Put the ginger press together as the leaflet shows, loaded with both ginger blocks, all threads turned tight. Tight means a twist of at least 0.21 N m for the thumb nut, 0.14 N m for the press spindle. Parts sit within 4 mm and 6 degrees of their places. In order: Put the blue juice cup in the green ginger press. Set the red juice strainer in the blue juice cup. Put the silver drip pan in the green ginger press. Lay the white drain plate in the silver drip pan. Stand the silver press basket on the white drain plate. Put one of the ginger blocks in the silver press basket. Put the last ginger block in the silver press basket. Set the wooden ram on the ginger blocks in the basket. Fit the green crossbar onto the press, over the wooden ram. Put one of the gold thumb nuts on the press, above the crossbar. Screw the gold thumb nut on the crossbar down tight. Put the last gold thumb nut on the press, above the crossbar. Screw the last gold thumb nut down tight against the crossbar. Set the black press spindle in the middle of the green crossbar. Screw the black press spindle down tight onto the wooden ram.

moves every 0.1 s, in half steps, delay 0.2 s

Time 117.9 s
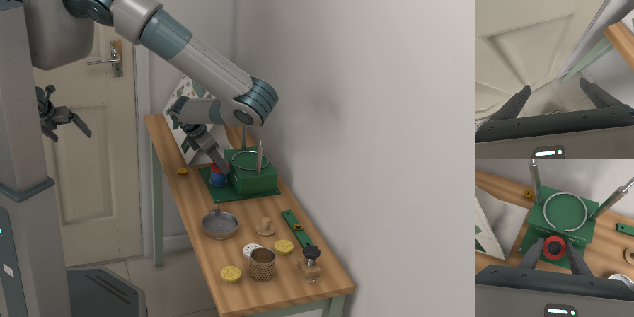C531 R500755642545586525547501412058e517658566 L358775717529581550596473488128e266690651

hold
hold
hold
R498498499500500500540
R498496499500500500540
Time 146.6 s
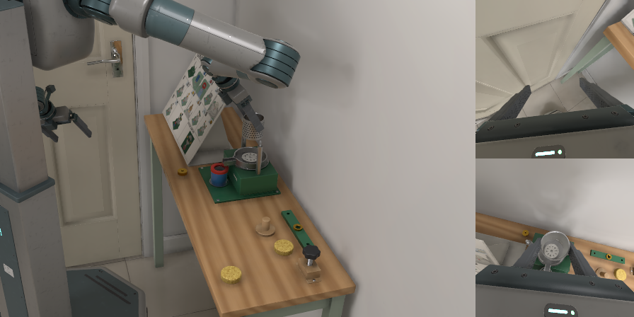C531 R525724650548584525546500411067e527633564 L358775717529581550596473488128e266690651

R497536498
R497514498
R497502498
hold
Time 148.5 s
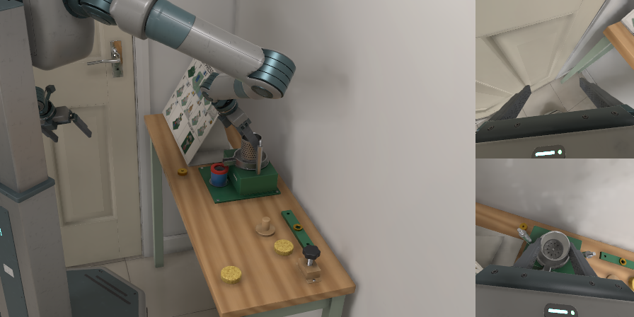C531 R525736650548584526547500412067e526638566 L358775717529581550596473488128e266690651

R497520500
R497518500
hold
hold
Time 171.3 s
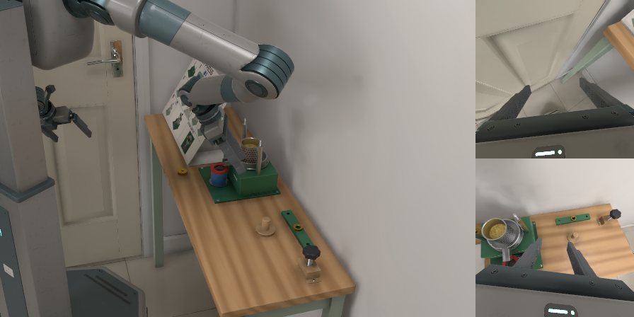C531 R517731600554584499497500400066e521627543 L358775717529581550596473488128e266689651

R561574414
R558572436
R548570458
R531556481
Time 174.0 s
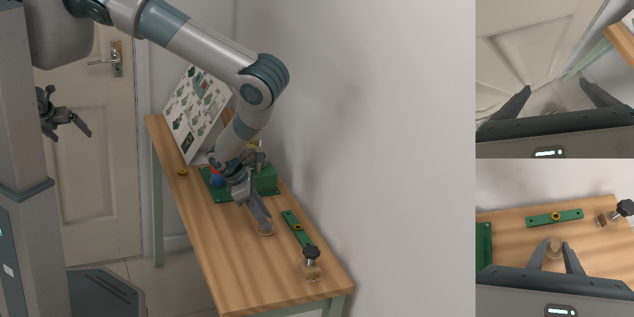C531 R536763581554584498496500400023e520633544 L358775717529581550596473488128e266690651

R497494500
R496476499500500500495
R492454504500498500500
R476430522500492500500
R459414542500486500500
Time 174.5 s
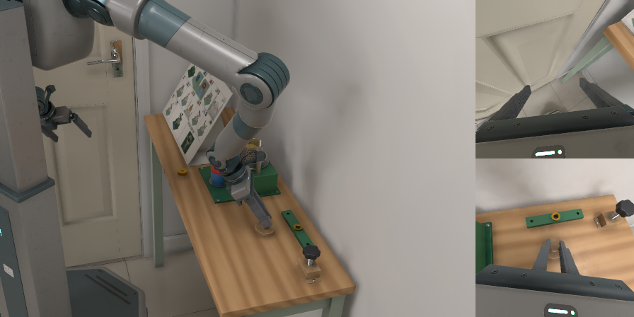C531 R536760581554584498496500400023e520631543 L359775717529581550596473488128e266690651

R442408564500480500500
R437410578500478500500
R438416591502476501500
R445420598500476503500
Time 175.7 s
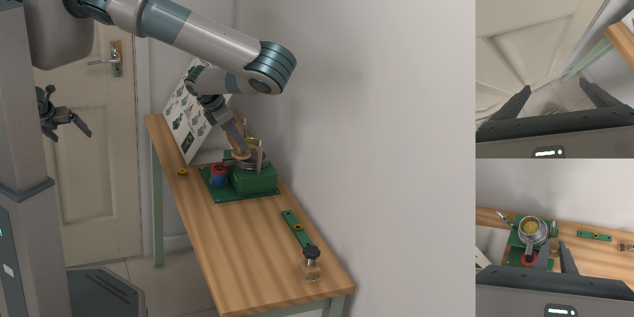C531 R516720629550585519536500407023e525628553 L358775717529581551596473488128e266690651

R517500585501486498500
R511524553501490498500
R505530524
R501520508
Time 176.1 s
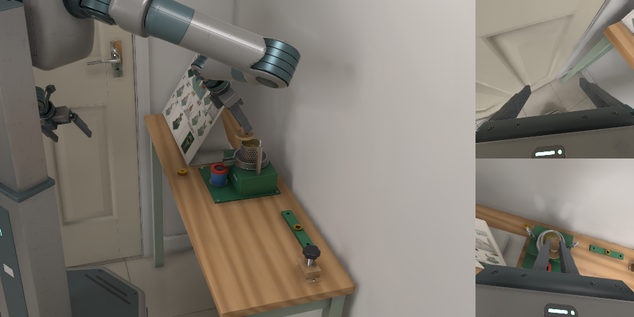C531 R519719646548584524545499411023e528630563 L358775717529581550596473488128e266690651

hold
hold
hold
hold
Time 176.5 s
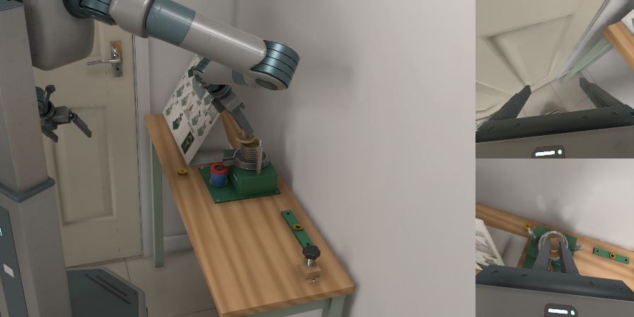C531 R519722647548584525546500411023e528632564 L358775717529581550596473488128e266690651

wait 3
R497498498
hold
hold
R509498504
R522500511
R528506513
R523510512
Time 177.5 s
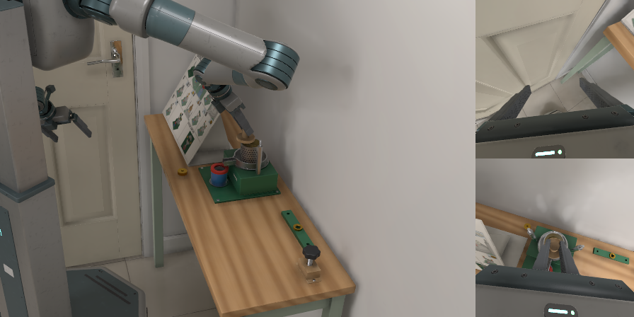C531 R521722648548584525546499411023e528632564 L358775717529581550596473488128e266690651

R512512507
R505512504
R499514502
R498518499
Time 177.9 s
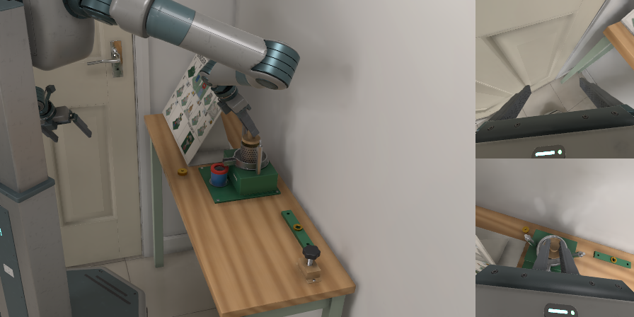C531 R524724649548584525546500411023e528632565 L358775717529581550596473488128e266690651

R498522499
R502524497
R501524498
R501520498
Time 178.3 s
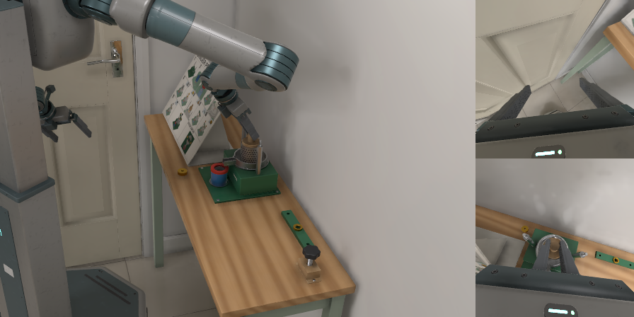C531 R524728649548584525546500411023e528634566 L358775717529581550596473488128e266690651

hold
R498504499
hold
hold
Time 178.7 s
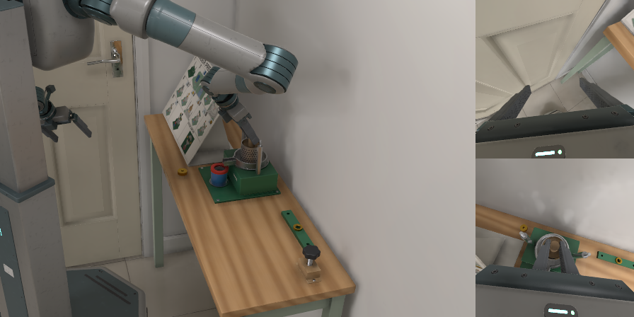C531 R525731649548584525546500411023e527635566 L358775717529581550596473488128e266690651

R499498502
R499498504
hold
hold
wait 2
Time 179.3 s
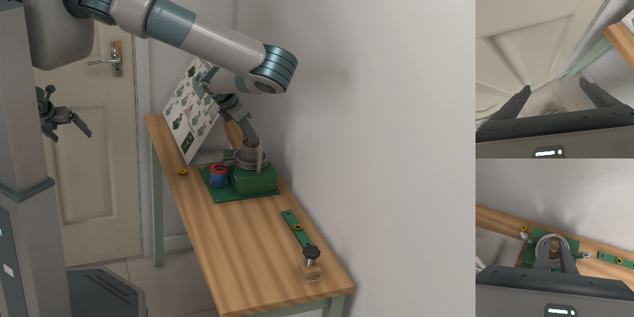C531 R525731650548584525546500411023e527635567 L358775717529581550596473488128e266690651

hold
R498496499500500500511
R498494499
hold
R497490498
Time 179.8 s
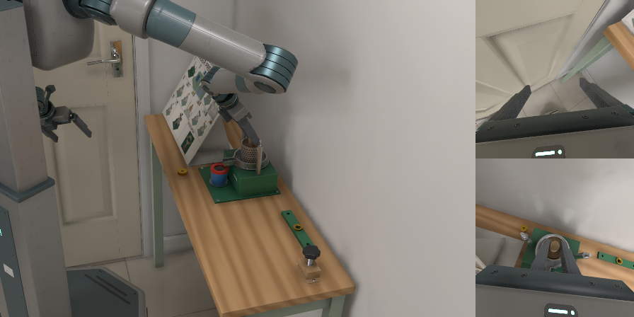C531 R525731650548584525546500411034e527635567 L358775717529581550596473488128e266690651

R491474496
R484452488e506472489
R480434463e502460464
R477426433501502498500
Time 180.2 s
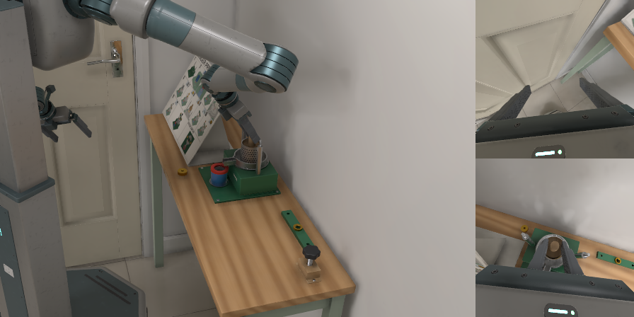C531 R524726649548584525547500411034e528633566 L358775717529581550596473488128e266690651

R486442398501506498500
R496464378501506498500
R511494367500508500500
R523512368500506500500
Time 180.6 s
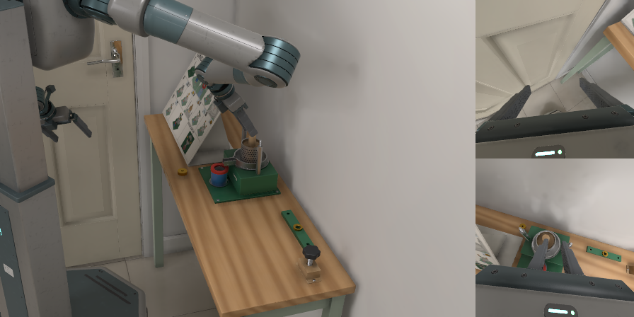C531 R522717635549584524544500410034e526624551 L358775717529581550596473488128e266690651

R537528373500508500500
R545540379500508500500
R553550388500508500500
R558560394500508497500
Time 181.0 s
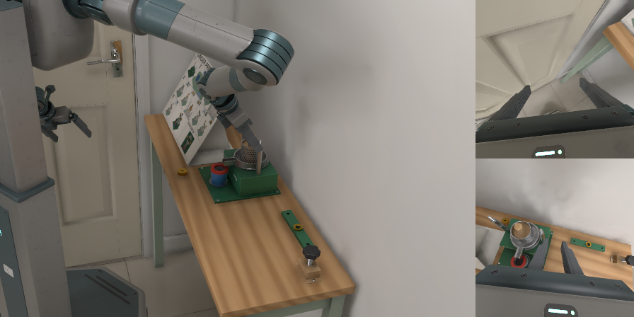C531 R529722610550584522540500408034e519614534 L358775717529581550596473488128e266690651

R567566403500508497500
R569574409
R575580421500506500500
R575584431500506500500
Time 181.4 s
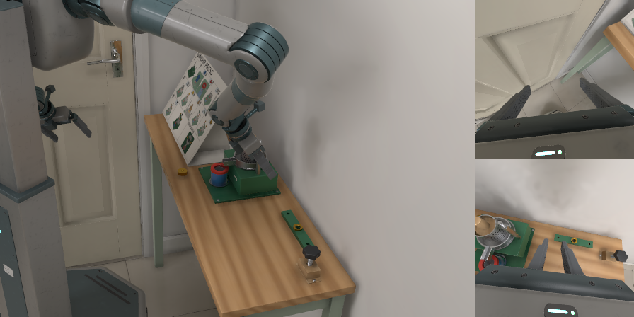C531 R540734593552583520536500407034e516611529 L358775717529581550596473488128e266690651

R574588443500508500500
R570588455
R557582473501506498500
R541570488e515550541
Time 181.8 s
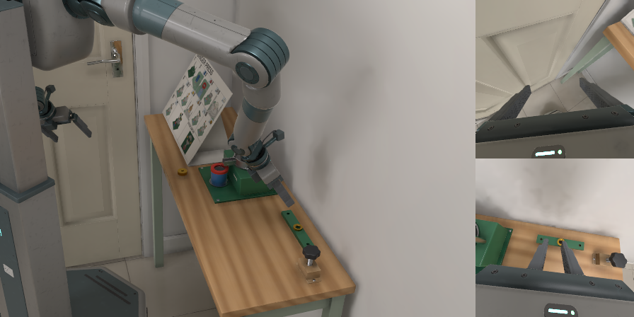C531 R552748584552583519533500406034e518617533 L358775717529581550596473488128e266690651

R522546497e512536534
R512522501
hold
hold
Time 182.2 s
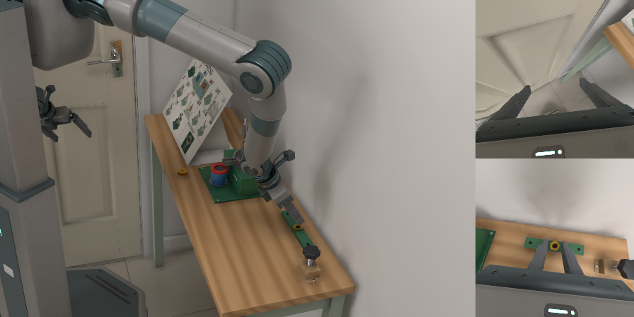C531 R558758582553583518531501405034e520624538 L358775717529581550596473488128e266690651

hold
hold
hold
hold
R496498502
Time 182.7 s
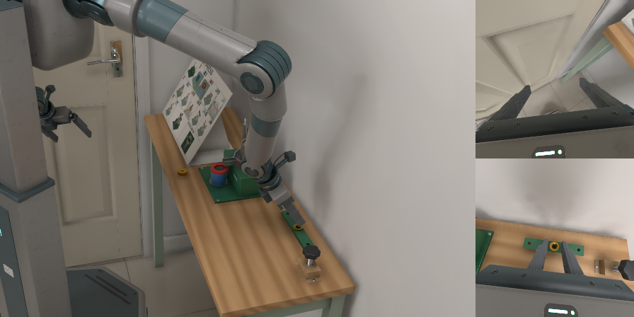C531 R558758582553583518531501405034e520624539 L358775717529581550596473488128e266690651

hold
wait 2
R500502500498500499518
R503508500
R504516501
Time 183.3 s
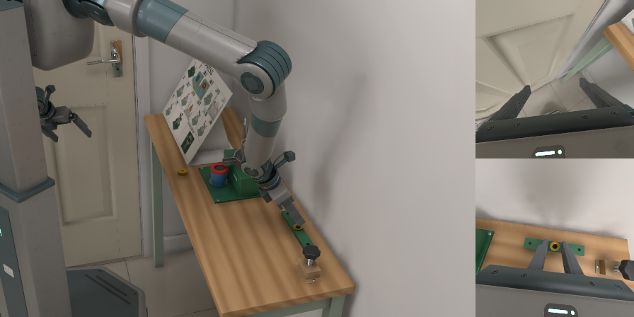C531 R558758583553583518531501405034e520624539 L358775717529581550596473488128e266690651

R507520500
R506524502
R508524503
R503518502
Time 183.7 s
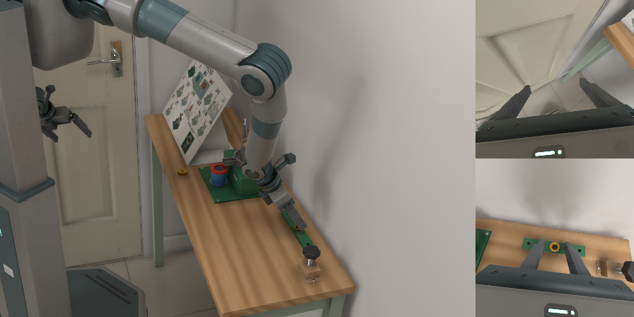C531 R560762583553583517531500405052e520627541 L358775717529581550596473488128e266690651

hold
hold
hold
R498498499500500500467
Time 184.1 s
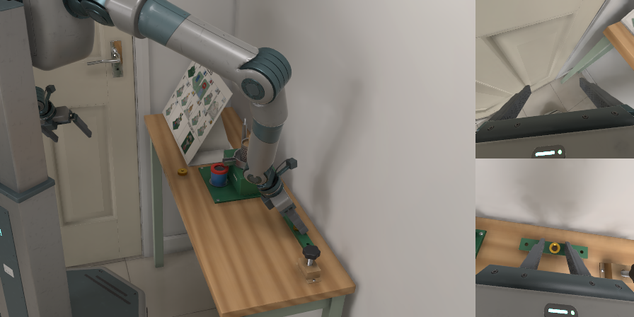C531 R560765583554583517531500405052e521629542 L358775717529581550596473488128e266690651

hold
hold
hold
R497494500
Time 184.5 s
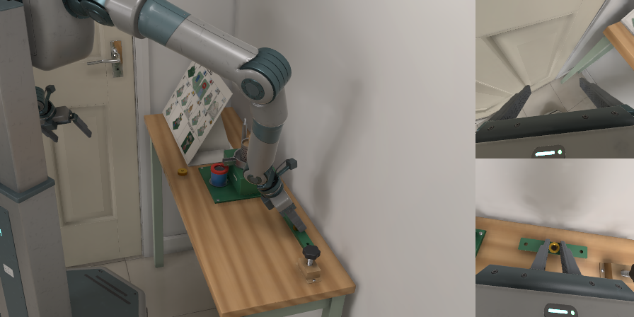C531 R560765583553583517531500405027e521629542 L358775717529581550596473488128e266690651

R499476502
R498454506
R496426522
R494406542
R488394563
R484394575
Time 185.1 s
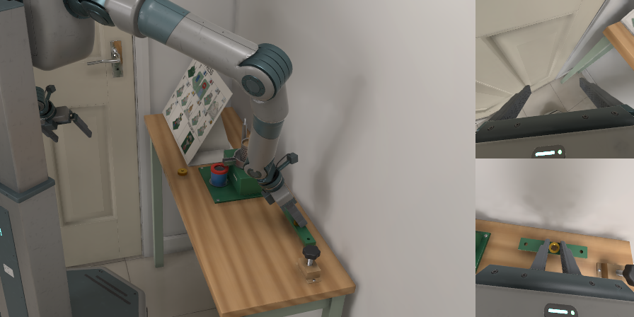C531 R560757585553583517531500405027e520622538 L359775717529581551596473488128e266690651

R478398583
R474402585
R467404588
R462408589
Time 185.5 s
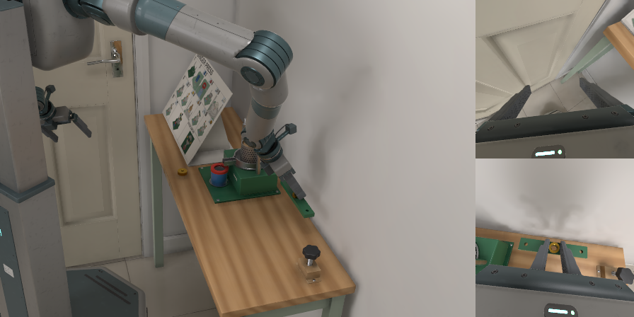C531 R558739598553583517531500405027e519616535 L358775717529581551596473488128e266690651

R453412590
R448416591
R441420590
R435426589
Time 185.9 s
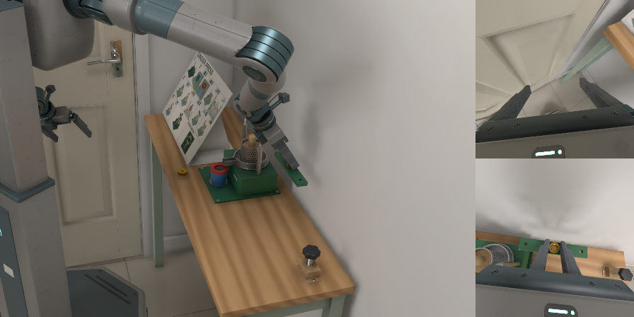C531 R551724614553583517531500405027e521615537 L358775717529581551596473488128e266690651

R425434589e528516563
R419440587
R411450583
R405460579
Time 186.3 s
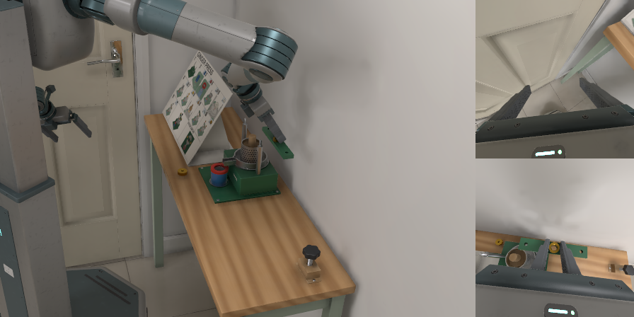C531 R538711631553583517531500405027e525617547 L358775717529581550596473488128e266690651

R401480571
R403500560
R426526540
R453540523
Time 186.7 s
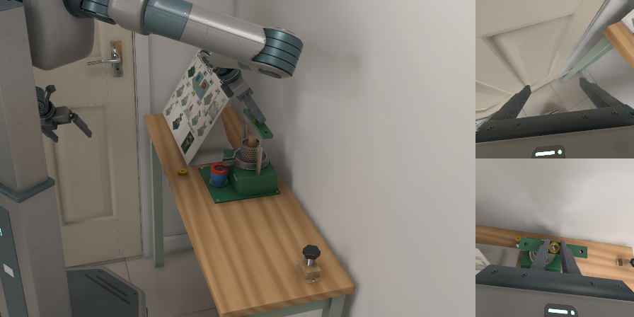C531 R524706643553583517531500405027e529625564 L358775717529581550596473488128e266690651

R478536506
R490520500
hold
hold
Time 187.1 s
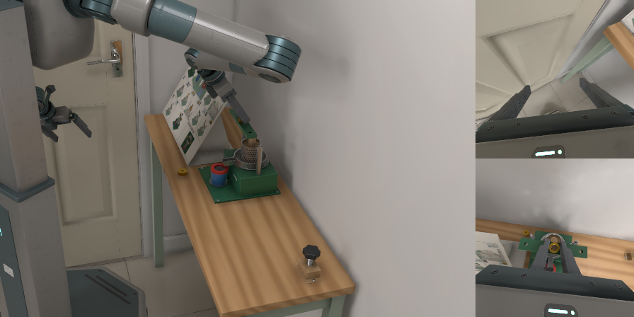C531 R516712647554583517531500405027e529631571 L358775717529581550596473488128e266689651

hold
hold
hold
hold
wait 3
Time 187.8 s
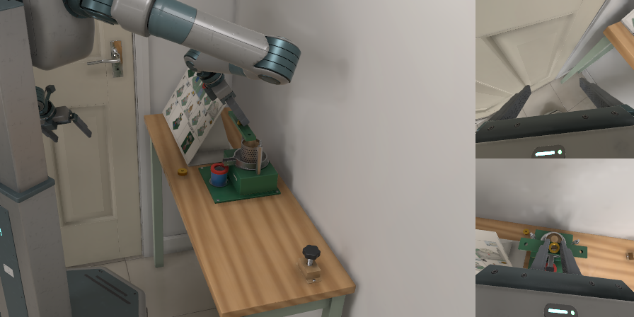C531 R516713647553583517531500405027e529631571 L358775717529581550596473488128e266690651

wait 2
R515498503
R533498509
R545498513
R542500514
R528504509
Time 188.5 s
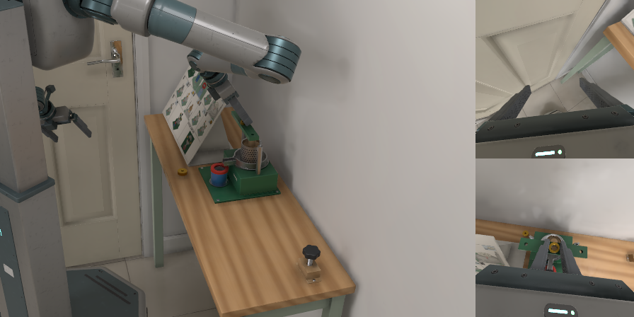C531 R521713648553583517531500405027e530630570 L358775717529581550596473488128e266689651

R516508505
R507514500
R501518498
R498522499
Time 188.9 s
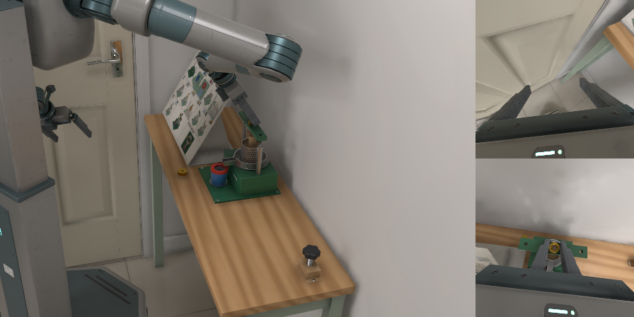C531 R525715649553583517531500405027e530629570 L358775717529581550596473488128e266689651

R496524499e500508510
R496524499
R497520500
R497512500
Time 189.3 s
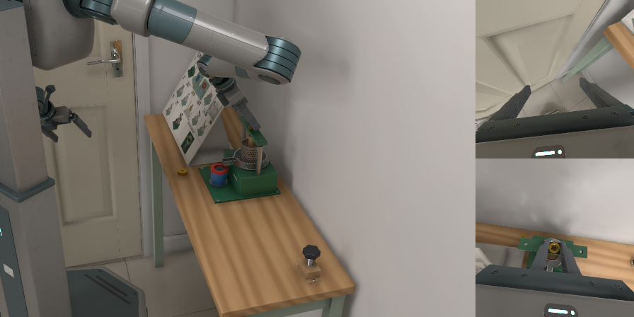C531 R525719649553583517531500405027e529631571 L358775717529581550596473488128e266690651

hold
hold
R497498498500500500529
hold
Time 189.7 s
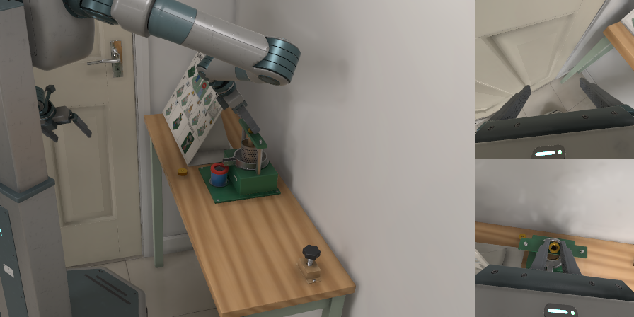C531 R525721650554583517531500405027e529632571 L358775717529581550596473488128e266690651

R498496499
R498492499
R493480500500498500500
R489468502496494502500
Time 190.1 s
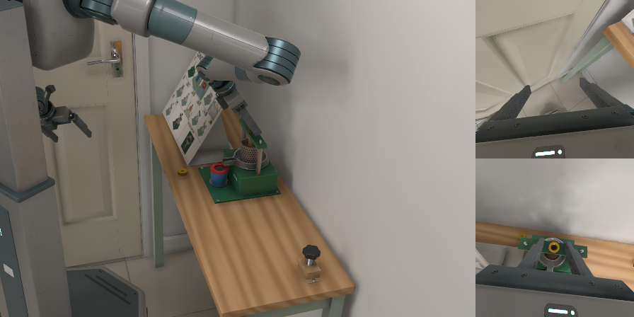C531 R525721649553583517531500405056e529632571 L358775717529581550596473488128e266690651

R489460522492484507500
R494460545487472510500
R504472572484464515500
R509490589483462517500
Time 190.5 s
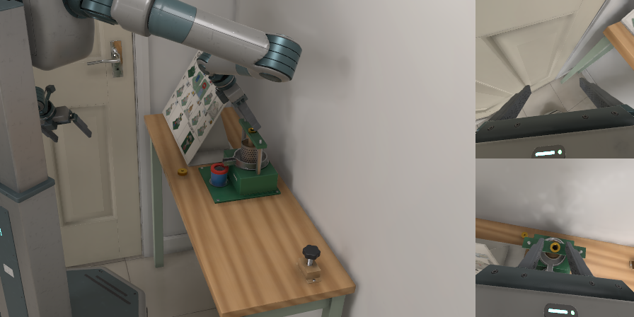C531 R524715652549585518539497408056e530628572 L358775717529581551596473488128e266690651

R514510595485460517500
R516528589487460518500
R518546573490458517500
R520558557493458517500
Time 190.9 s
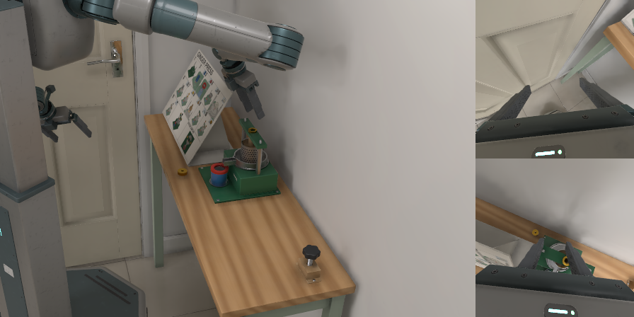C531 R526716668536591519560494420056e532626581 L358775717529581550596473488128e266690651

R519568539497458515500
R517572530501458516500e499508519
R515578523502460514500e497514518
R511580523502464511500
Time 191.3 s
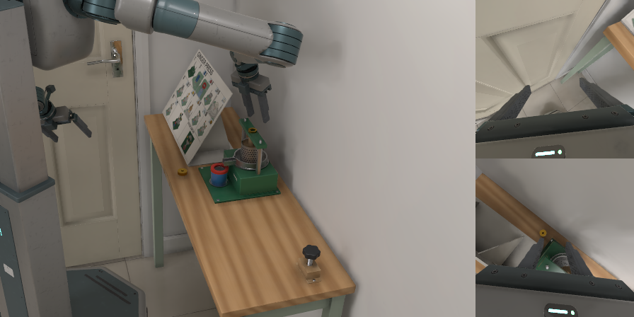C531 R530728677521595523578498438056e532627586 L358775717529581550596473488128e266690651

R506582519498472506500
R503576520493480502500
R498564523488488499500
R494552528486494495500
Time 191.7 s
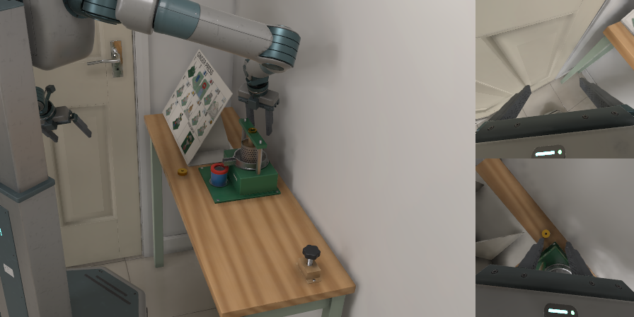C531 R532742681511596525588502453056e531632592 L358775717529581550596473488128e266689651

R492542531485498494500
R488538533485500494500
R485536534488500496500
R482536531491500498500
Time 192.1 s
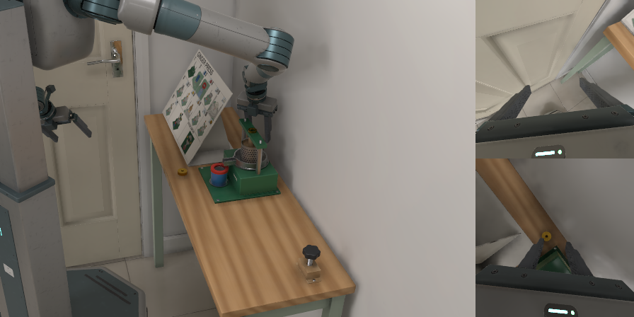C531 R531752687513598516590495456056e528637605 L358775717529581550596473488128e266689651

R481538523496496505500
R482536514503492510500
R486526505504492511500
R492514501
